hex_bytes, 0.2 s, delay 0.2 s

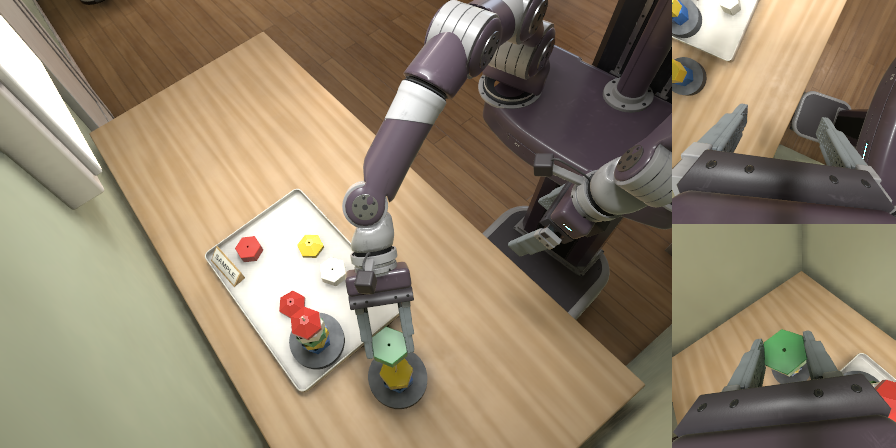R -22 729 200, 9 64 -76, -99 0 -11, 51. L 227 709 382, -37 90 22, 62 6 78, 94. Base. Camera 923, -12 86 50, 99 14 0

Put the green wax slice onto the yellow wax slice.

78C7FE86F80080080084A800800800800800800000800800800
